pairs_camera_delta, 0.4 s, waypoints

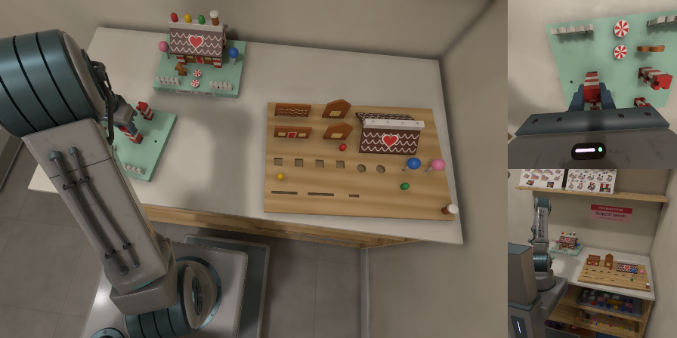R -374 -119 788, 0 34 94, -96 -25 9, 26. Base. Camera 797, 0 -34 -94

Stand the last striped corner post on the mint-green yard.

position x=+1 y=+2 z=+6 rotation rx=+0.0 ry=+0.0 rz=+0.1 grip=-26 | base forward=+0 left=+0 turn_left=+0.0
